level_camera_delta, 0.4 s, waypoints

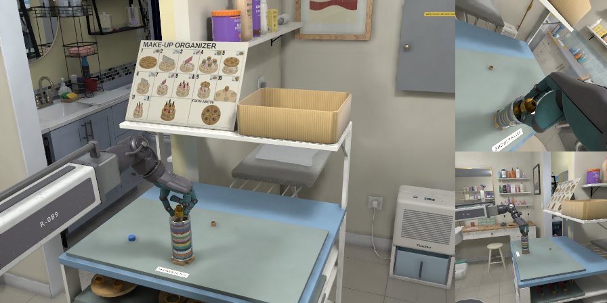R -156 600 1142, -1 100 0, 96 1 26, 22, tips 15 28 122, 24 64 123, 6 65 122, -8 29 65, -17 31 57. Base. Camera 775, -1 35 94, 100 4 0

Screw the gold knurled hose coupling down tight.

R499501501499602500485t503519494i498487497m500492497r499500498l500501500 B500500500
